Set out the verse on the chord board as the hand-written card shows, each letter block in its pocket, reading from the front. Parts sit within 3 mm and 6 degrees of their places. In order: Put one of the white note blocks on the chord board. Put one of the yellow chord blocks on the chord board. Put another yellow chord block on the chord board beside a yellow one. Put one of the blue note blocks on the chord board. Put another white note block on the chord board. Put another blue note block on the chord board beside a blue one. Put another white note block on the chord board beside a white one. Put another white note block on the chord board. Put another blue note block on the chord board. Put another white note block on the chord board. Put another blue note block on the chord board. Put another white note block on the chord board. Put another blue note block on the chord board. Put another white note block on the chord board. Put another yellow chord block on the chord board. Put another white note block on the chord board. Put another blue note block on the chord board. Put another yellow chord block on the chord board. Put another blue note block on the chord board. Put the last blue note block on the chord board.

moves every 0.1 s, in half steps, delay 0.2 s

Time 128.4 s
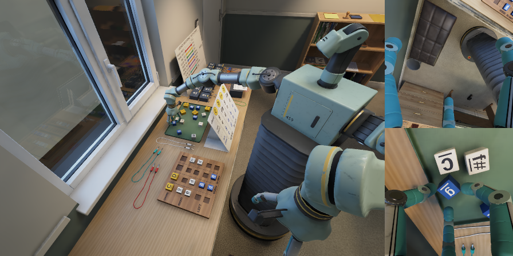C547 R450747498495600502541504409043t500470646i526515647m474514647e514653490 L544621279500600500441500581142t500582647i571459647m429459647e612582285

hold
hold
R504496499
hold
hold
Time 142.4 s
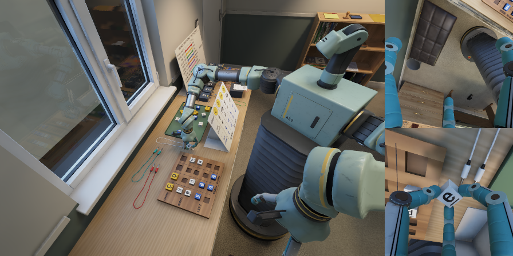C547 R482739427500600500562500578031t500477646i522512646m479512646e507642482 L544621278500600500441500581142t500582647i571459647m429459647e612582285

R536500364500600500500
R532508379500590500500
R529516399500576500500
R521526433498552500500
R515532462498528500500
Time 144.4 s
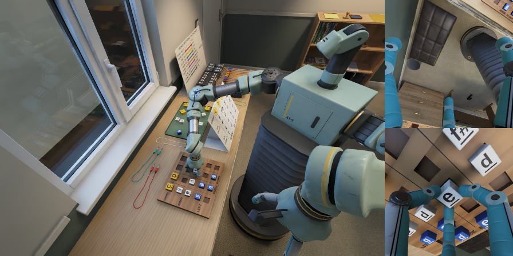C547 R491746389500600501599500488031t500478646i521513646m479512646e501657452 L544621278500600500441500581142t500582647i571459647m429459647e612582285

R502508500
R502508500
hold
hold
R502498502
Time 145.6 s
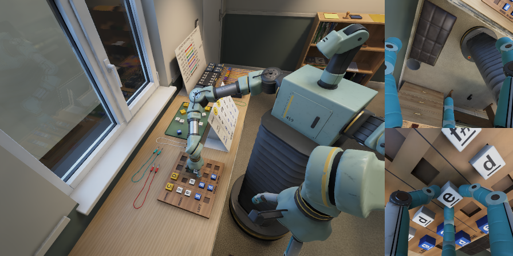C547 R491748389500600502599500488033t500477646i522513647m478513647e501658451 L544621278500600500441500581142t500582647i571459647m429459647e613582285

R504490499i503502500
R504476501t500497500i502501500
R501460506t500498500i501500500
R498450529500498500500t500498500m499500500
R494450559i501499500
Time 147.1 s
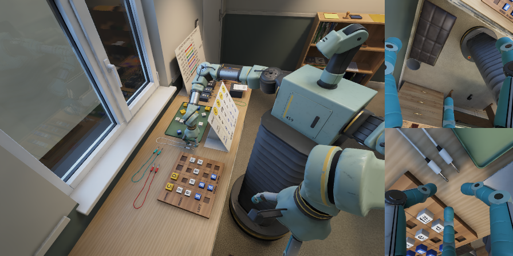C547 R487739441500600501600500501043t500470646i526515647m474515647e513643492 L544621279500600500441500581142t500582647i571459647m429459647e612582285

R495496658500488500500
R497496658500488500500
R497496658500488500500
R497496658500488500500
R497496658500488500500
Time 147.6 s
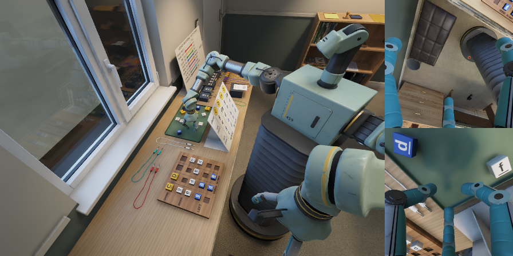C547 R486739475501600500600499510043t500470646i526515647m474515647e527636509 L544621279500600500441500581142t500582647i571459647m429459647e612582285

R496498656500488502500
R496498656500488502500
R496496656500488502500
R496496652500488500500
R497498644500490500500
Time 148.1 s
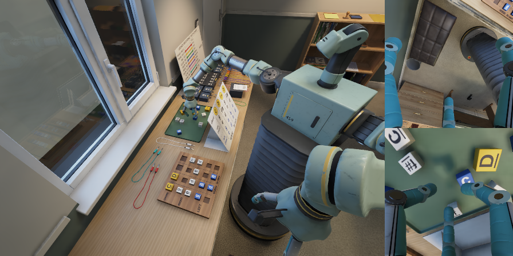C547 R485739509501600500598499518043t500470646i526515647m474515647e535631516 L544621279500600500441500581142t500582647i571459647m429459647e612582285

R498504623500490500500
R498506605
R498512575500494502500
R499514551
R499512526
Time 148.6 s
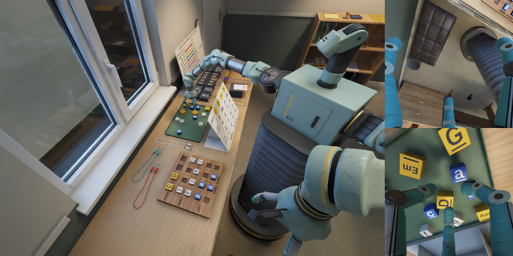C547 R484740538501600500597499524043t500470646i526515647m474515647e533635514 L544621279500600500441500581142t500582647i571459647m429459647e612582285

hold
hold
hold
hold
hold
R504496497
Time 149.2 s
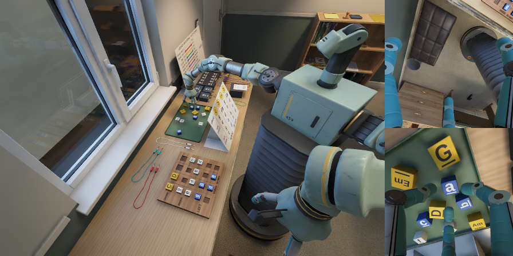C547 R484742543500600500597500525043t500470646i526515647m474515647e530640511 L544621279500600500441500581142t500582647i571459647m429459647e612582285

hold
hold
R504496497
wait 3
R502508500
R502520502
R504532499
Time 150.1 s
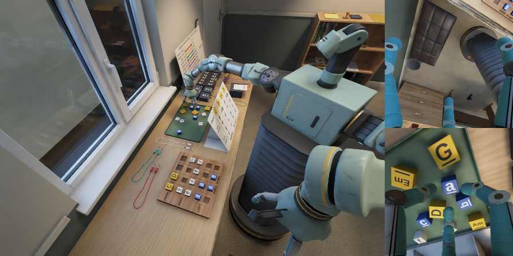C547 R484742542500600500597500526043t500470646i526515647m474515647e530640511 L544621279500600500441500581142t500582647i571459647m429459647e612582285

R504536499
R504532499
R504526499
R504514499
hold
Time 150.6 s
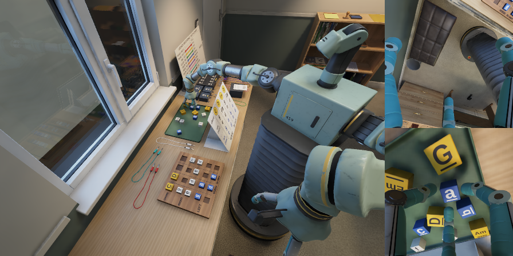C547 R484749543501600500597500525043t500470646i526515647m474515647e527646508 L544621279500600500441500581142t500582647i571459647m429459647e612582285

hold
hold
R502498498t500503500i496498500m504498500
Rt500504500m505497500
Rt500504500i496498500
R502498500t500504500i496498500m505497500
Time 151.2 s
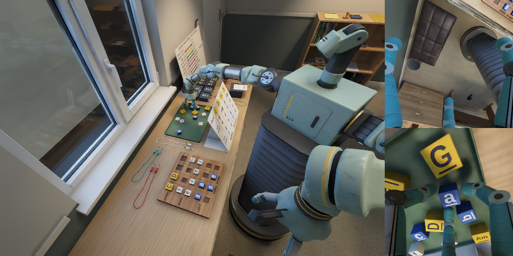C547 R484751543500600500597500525042t500471646i525514647m475515647e527649506 L544621279500600500441500581142t500582647i571459647m429459647e612582285

Rt500504500i496498500m505497500
R504496499t500501500i499499499m502499499
R504478499t500503499i495497498m506496497
R506458497t500505498i493496497m508495496
R504436481m507496497
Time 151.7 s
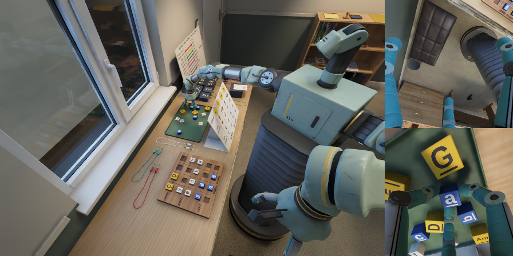C547 R483751543500600500597500526033t500475647i521513647m479512648e527650506 L544621279500600500441500581142t500582647i571459647m429459647e612582285

R504430457
R505442417500498500500
R504460380500496500500
R501478355500494500500
R500488345500494500500
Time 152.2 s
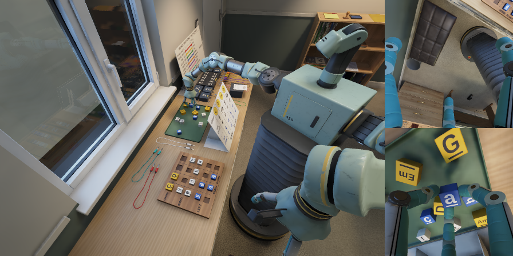C547 R484741537500600500597500525032t500475646i521512646m480512647e532636514 L544621279500600500441500581142t500582647i571459647m429459647e612582285

R501494340500494500500
R503496340500494500500
R503496340500494500500
R503496342500494500500
R503498342500494500500
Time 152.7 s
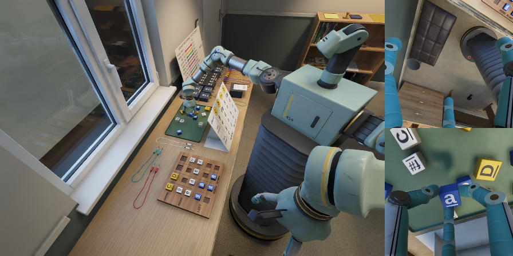C547 R483738504500600500595500530032t500475646i521512646m480512647e534632515 L544621278500600500441500581142t500582647i571459647m429459647e612582285

R503498342
R505498342500496500500
R509496341498496500500e439532435
R518496342498494500500
R524496344500494500500
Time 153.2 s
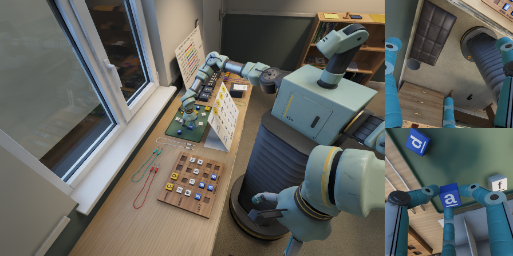C547 R483739469500600500594499534032t500475646i521512646m480512647e525638507 L544621279500600500441500581142t500582647i571459647m429459647e612582285

R538496348500494500500
R551496350500494500500i494495497m506496497
R566496356500494500500
R574498361500494500500e451528402
R582500370
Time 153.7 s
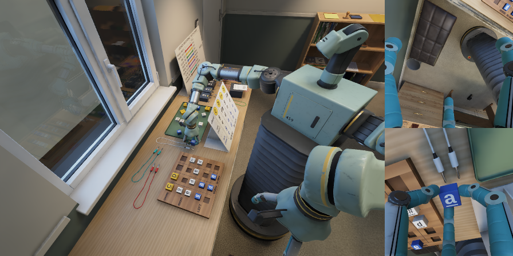C547 R488738436500600500593499538032t500475646i521512646m480512647e513644492 L544621278500600500441500581142t500582647i571459647m429459647e612582285

R585502382500496500500
R580508401500496500500
R568516420
R548526447
R528530470i494497498m505496498
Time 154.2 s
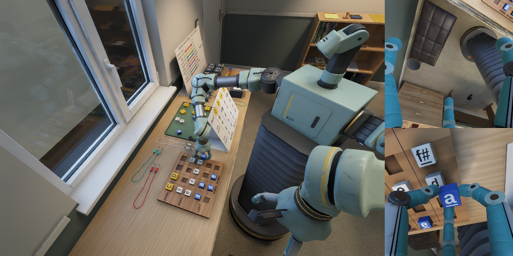C547 R504739408500600501591500541032t500475646i521511646m480511646e504651472 L544621278500600500441500581142t500582647i571459647m429459647e612582285

R513524488
hold
hold
hold
hold
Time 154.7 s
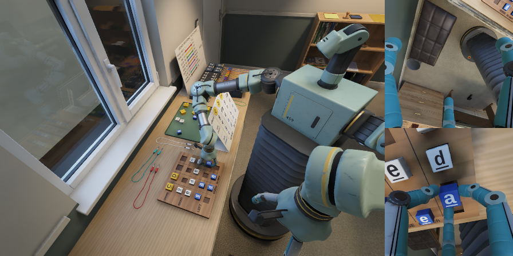C547 R510745400500600501591499542032t500475646i521512646m480511646e503657464 L544621278500600500441500581142t500582647i571459647m429459647e612582285

hold
R502498502
R500498502i495495498
hold
hold
R502496502
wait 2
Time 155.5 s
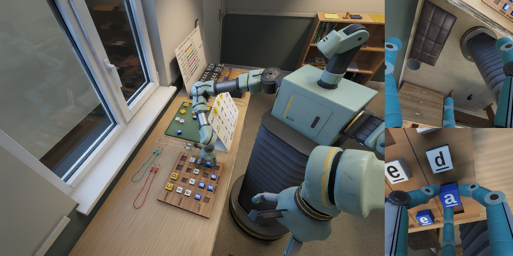C547 R510745401501600500591499542032t500475646i521511646m480511646e503657464 L544621278500600500441500581142t500582647i571459647m429459647e612582285

R506500501499500506500
R506502501499500508500
R508504501499500508500
R504504499
R504506499
R502508500
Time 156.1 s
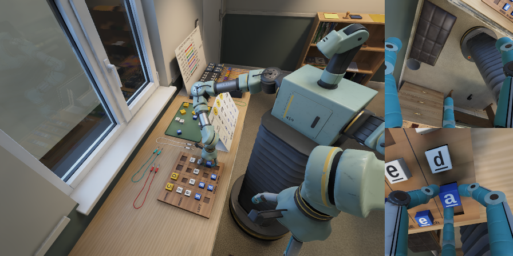C547 R510745401497600500591503541032t500475646i521511646m480511646e503657464 L544621278500600500441500581142t500582647i571459647m429459647e612582285

R502508500
R502508500
hold
hold
hold
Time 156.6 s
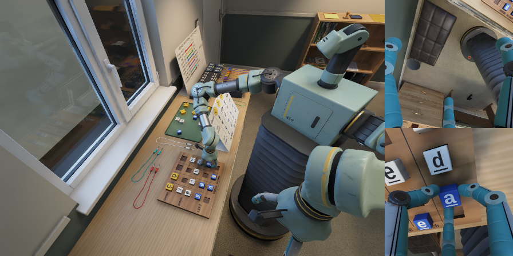C547 R510748401496600500591503541032t500475646i521511646m480511646e504659464 L544621278500600500441500581142t500582647i571459647m429459647e612582285

R502500502i496497498m503497499
Rt500502499i499499499m501499499
R502502502t500499500i501500500m499500500
Rt500498500i502501500m498501500
R502496500t500497500i503502500m497502500
R502488500t500496500i504502500m497502500
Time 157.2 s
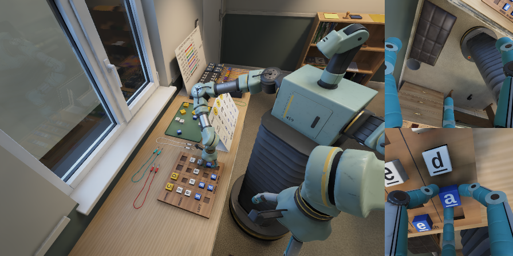C547 R510748401496600500591503542034t500474647i522512646m479512647e504659464 L544621278500600500441500581142t500582647i571459647m429459647e612582285

R502474500t500497500m497502500
R499460504t500499500i502501500m497502500
R483452524i501501500e495462525
R460452550
R436464583500500498500
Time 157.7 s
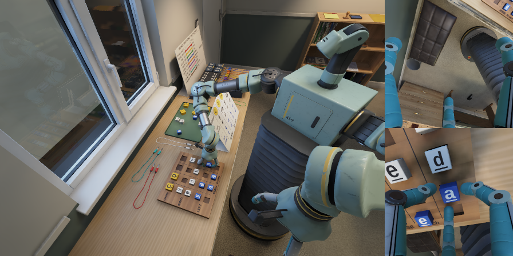C547 R510744401496600500591503542043t500470647i526514646m475514647e504657465 L544621278500600500441500581142t500582647i571459647m429459647e612582285

R421476605499500496500
R414488624499500494500
R417494634
R426498641501500496500
R441498647501500496500
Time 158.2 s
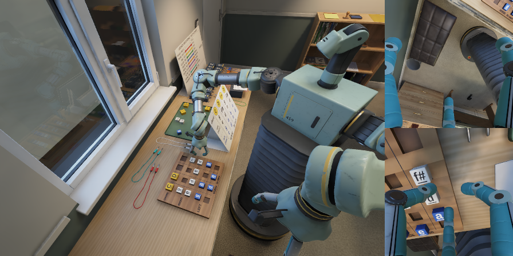C547 R495739421499600499591501542044t500470647i526515647m474515647e507648481 L544621279500600500441500581142t500582647i571459647m429459647e612582285

R464496652501500494500
R484496655499498494500
R511496656
R529496656499500496500
R546496653499500496500
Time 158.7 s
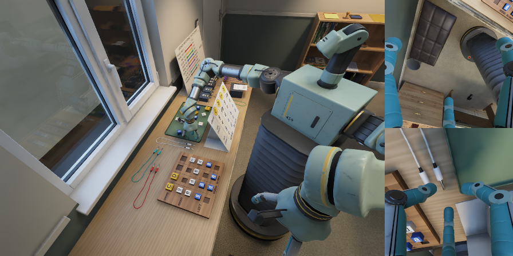C547 R486739454503600499591497542044t500470647i526515647m474515647e518641499 L544621279500600500441500581142t500582647i571459647m429459647e612582285

R552496652499500494500
R558498650
R558498650501500494500e563466546 Le492502503
R557498644e560472542
R556498636501500494500
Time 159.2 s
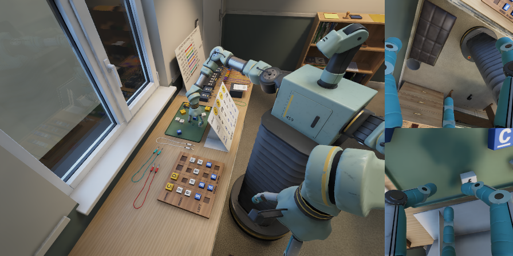C547 R496739487507600499590495542044t500470647i526515647m474515647e534632515 L545621279500600500441500581142t500582647i571459647m429459647e612582285

R552502618
R546506601
R534514572500498498500
R525516549
R513514524
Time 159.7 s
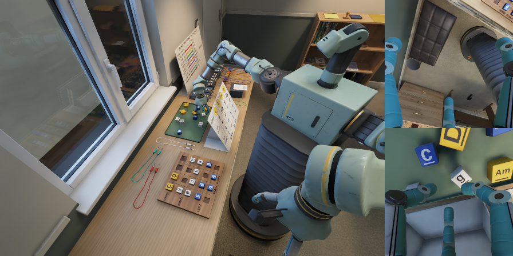C547 R507740514510599499590491542044t500470647i526515647m474515647e545627522 L544621279500600500441500581142t500582647i571459647m429459647e612582285

hold
hold
hold
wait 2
R504496499
R504496497
